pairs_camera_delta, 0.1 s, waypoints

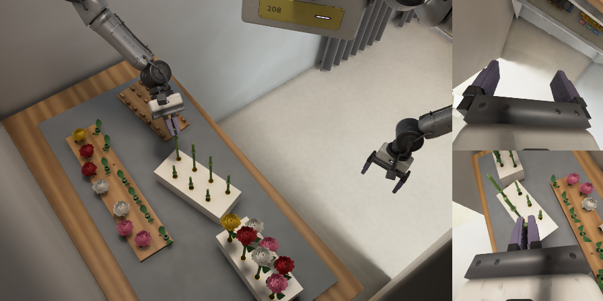R -153 -57 1318, 30 95 9, -92 32 -23, 6. L 470 83 1351, -23 73 65, -79 -53 31, 94. Base. Camera 2131, 2 -54 -84

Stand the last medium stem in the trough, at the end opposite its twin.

R: position x=+1 y=+4 z=+6 rotation rx=+0.4 ry=+0.0 rz=+0.2 grip=-1 | L: position x=+0 y=+0 z=+0 rotation rx=-0.1 ry=+0.0 rz=-0.2 | base forward=+0 left=+0 turn_left=+0.0
